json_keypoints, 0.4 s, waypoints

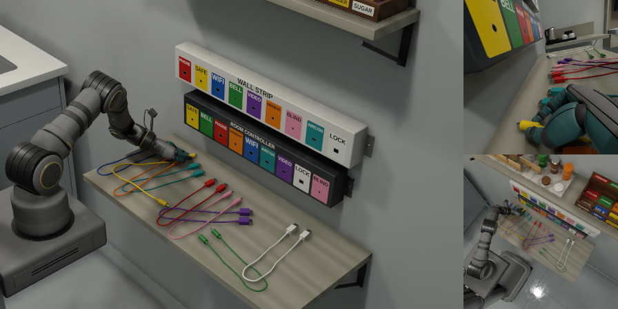R 585 65 11, 81 -22 -55, -26 -97 0, 3, tips 14 28 104, 14 48 106, 5 38 53. Base. Camera -531 -1205 1139, 60 58 -55, 71 -70 3
{"arm": {"points": [488.0, 90.6, 77.2, 587.5, 75.6, 10.8, 581.7, 53.7, 10.9], "thumb": [13.6, 27.7, 104.4], "index": [13.7, 47.5, 105.6], "middle": [5.0, 38.4, 52.6]}, "base": [0.0, 0.0, 0.000]}

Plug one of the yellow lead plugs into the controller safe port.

{"arm": {"points": [499.6, 86.9, 78.2, 599.5, 70.4, 13.1, 594.4, 51.1, 13.2], "thumb": [13.2, 34.6, 102.4], "index": [14.8, 39.2, 102.6], "middle": [5.1, 38.2, 52.9]}, "base": [0.1, 0.1, 0.000]}
